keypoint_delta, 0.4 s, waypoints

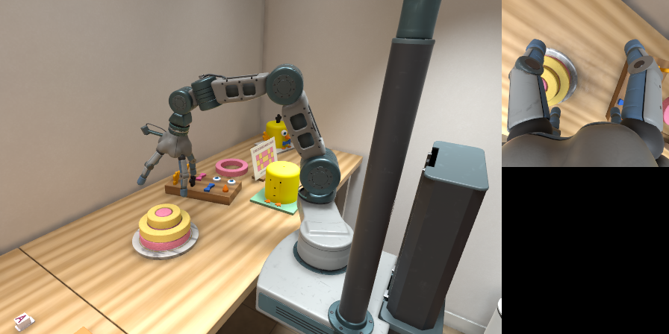R -253 447 906, -27 96 8, 72 14 68, 160, tips 0 -94 158, 93 0 157, 0 94 158, -93 0 158. Base. Camera 609, 1 41 91, 100 -3 0

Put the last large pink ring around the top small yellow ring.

R548495621428436596471499512t500501500i500500500m500500500r499500500 B500500500
